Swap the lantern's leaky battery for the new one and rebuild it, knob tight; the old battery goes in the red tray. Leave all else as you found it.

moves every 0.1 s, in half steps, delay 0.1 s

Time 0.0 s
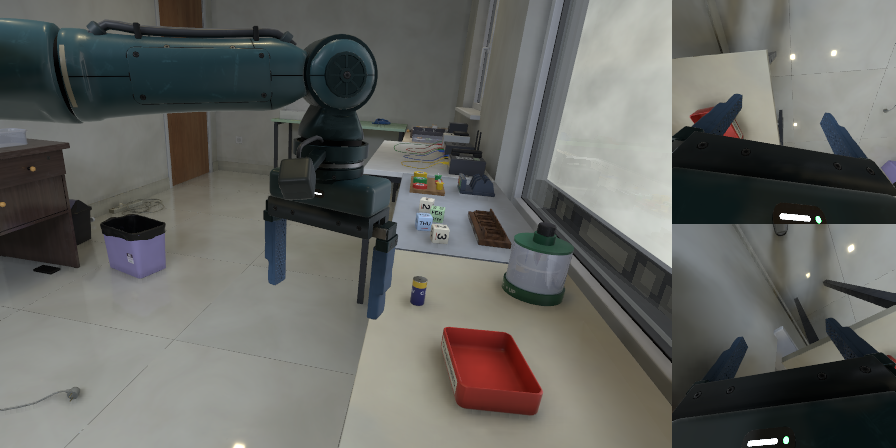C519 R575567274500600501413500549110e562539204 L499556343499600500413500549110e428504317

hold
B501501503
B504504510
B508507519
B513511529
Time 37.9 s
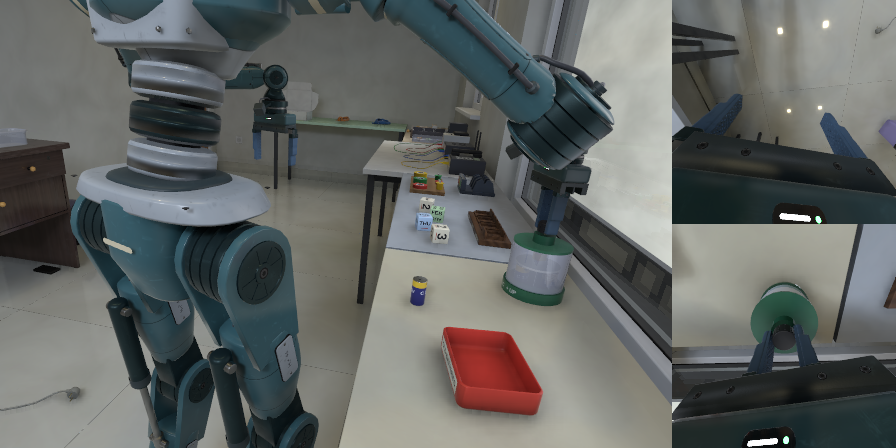C519 R602563427500600500490500600028e562509364 L459556525499600500414499552110e388504502

R501500502502394499500
R501500502500394500500
R501500502501394502500
R501500502502394501500
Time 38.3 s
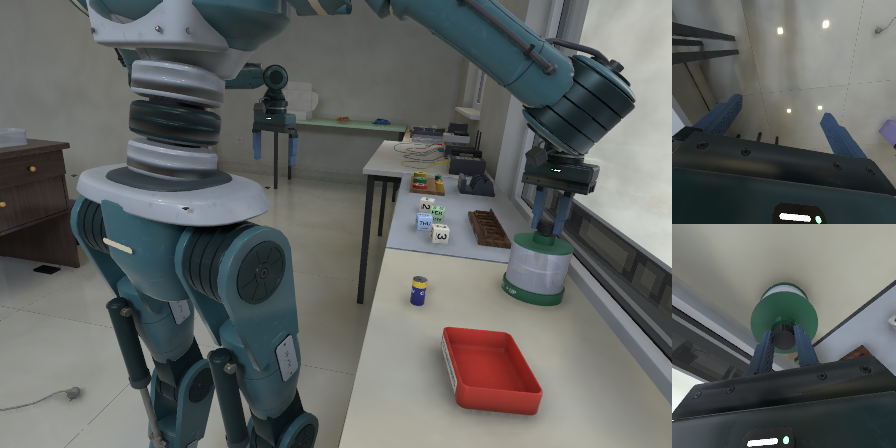C519 R602563427500600499423500564028e565504362 L459556525499600500414500552110e388504502

R501500504502394501500
R499500504501394502500
R499500502501394502500
R499500502501394502500
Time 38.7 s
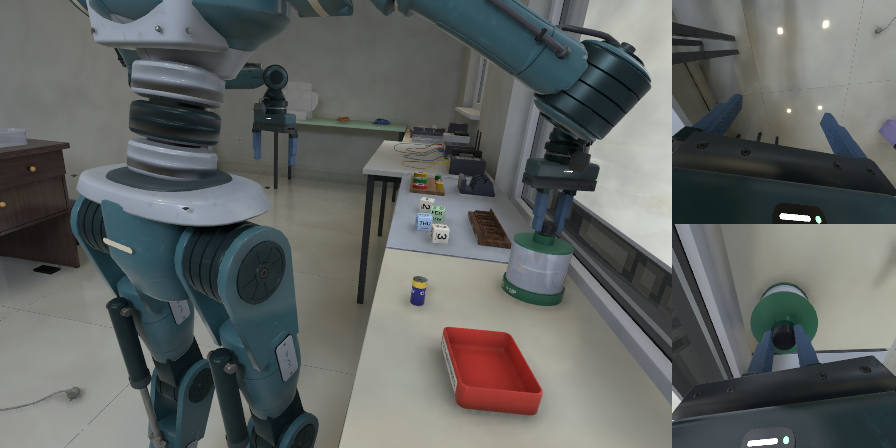C519 R603563427500600499402500481028e568500361 L459556525499600500414500552110e388504502

R499500502501394502500
R499500502501394502500
R499500502501394502500
R499500502501392502500
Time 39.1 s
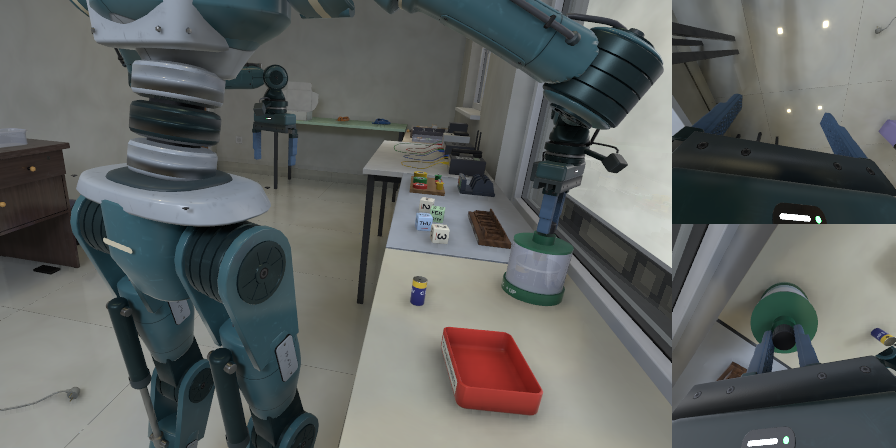C519 R603563427500600500436500423028e569498361 L459556525499600500414500552110e388504502

R499500502500392500500
R498500501500394500500
R498500501500394500500
R498498501498398501500
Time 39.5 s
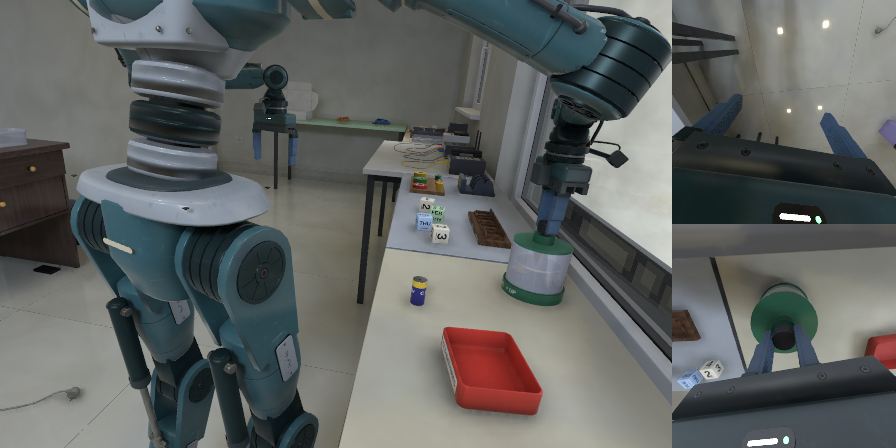C519 R603563427500600500509500400028e570495360 L459556525499600500414499552110e388504502

R498494501498422501500
R498490501500450500500
R498492501500476500500
R500496500500492500500
